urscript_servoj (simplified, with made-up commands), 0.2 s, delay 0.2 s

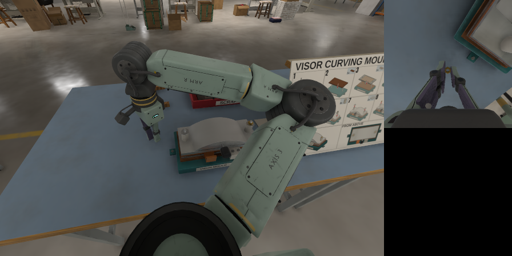R joints 59 104 -67 127 -64 98 -48, 564 55 901, 0 1 -100, -85 -53 -1, 11. Torso joints 558. Base. Head -10 48. Camera 234 -14 1286, 66 -12 -74, -17 -98 0
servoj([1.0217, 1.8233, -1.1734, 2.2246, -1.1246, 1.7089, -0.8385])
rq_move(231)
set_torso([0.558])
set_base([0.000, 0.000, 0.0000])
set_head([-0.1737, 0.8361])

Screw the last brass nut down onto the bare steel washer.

servoj([1.1011, 1.8820, -0.9610, 2.1164, -0.9582, 1.8800, -1.4837])
rq_move(255)
set_base([0.000, 0.000, 0.0002])
